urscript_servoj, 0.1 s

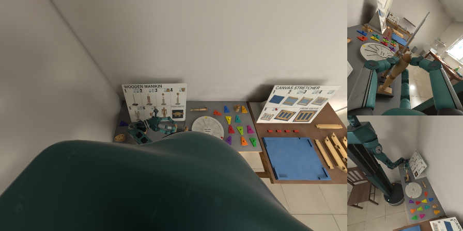R joints -70 12 66 -82 -107 -167, 318 122 952, 20 -98 -5, -98 -20 5, 26, tips 0 -25 153, 17 10 152, -17 10 151. Torso joints 746. Base. Head 23 64. Camera 87 25 1620, 41 18 -90, 39 -92 0
servoj([-1.2166, 0.2126, 1.1520, -1.4355, -1.8653, -2.9131])
rq_move(211)
set_thumb([0.000, -0.025, 0.153])
set_index([0.017, 0.010, 0.152])
set_middle([-0.017, 0.010, 0.151])
set_torso([0.746])
set_base([0.000, 0.000, 0.0000])
set_head([0.4044, 1.1085])

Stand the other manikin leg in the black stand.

servoj([-1.2047, 0.2043, 1.1445, -1.4371, -1.8532, -2.9111])
rq_move(237)
set_thumb([0.001, -0.010, 0.147])
set_index([0.010, -0.001, 0.147])
set_middle([-0.016, 0.002, 0.149])
set_base([0.000, 0.000, 0.0003])
